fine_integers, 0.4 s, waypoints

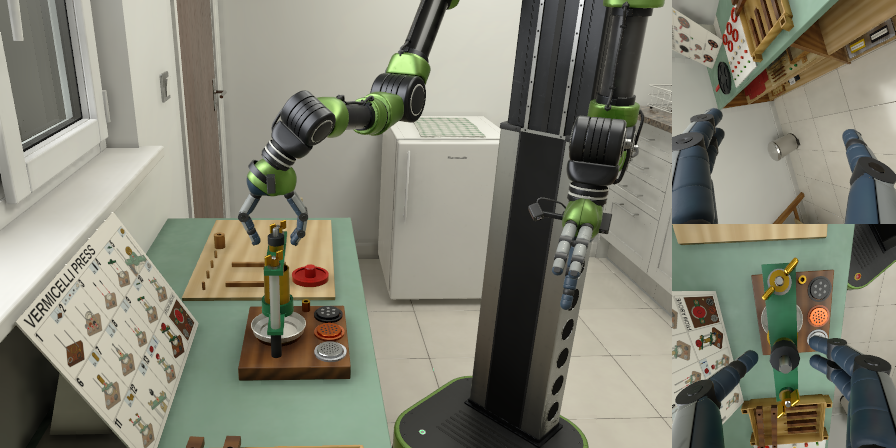R 684 -112 245, -3 2 -100, -79 61 3, 56, tips 0 -37 146, 12 35 147, -12 36 146. L 473 365 258, 67 24 -70, -66 -24 -71, 126, tips 0 75 145, 12 -74 147, -12 -74 147. Base. Camera 1292 731 683, -62 -69 -37, -74 67 1
68400,-11175,24515,13724,-28052,-406,5581,0,-3740,14561,1151,3536,14686,-1151,3567,14634,47326,36500,25771,-19861,13972,-5823,12610,0,7511,14547,1151,-7403,14656,-1152,-7392,14656,0,0,0

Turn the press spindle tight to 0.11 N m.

67012,-10186,24962,13724,-28054,-406,5624,0,-3744,14597,1151,3572,14691,-1151,3546,14629,47320,36508,25769,-19852,13969,-5819,12610,0,7511,14547,1151,-7407,14655,-1152,-7444,14680,17,2,-6
